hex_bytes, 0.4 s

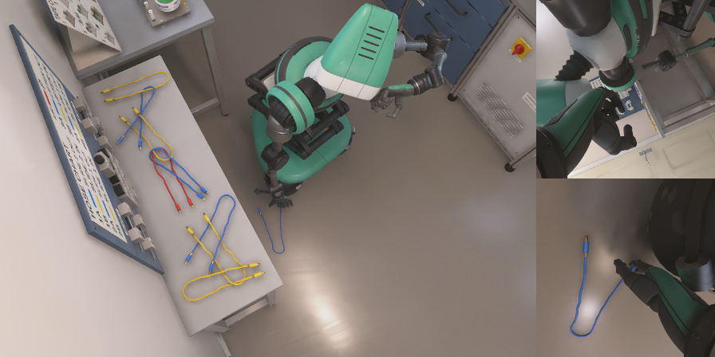R 11 2138 630, 8 65 -75, 16 74 66, 31, tips 69 87 86, 32 131 109, 5 136 117, -21 132 110, -46 112 95. L 371 1299 745, -45 30 -84, 88 0 -47, 14, tips 18 -26 106, 17 -68 108, 6 -43 74, -10 -40 66, -21 -39 60. Base. Camera 2209, -2 93 36, 100 2 0

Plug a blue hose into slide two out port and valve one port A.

7FE80D8038078037F59D280080080080080080080C82D7DC800800800800800800800800800800800800DA0800800800800800800800800800800800800800800800800800800
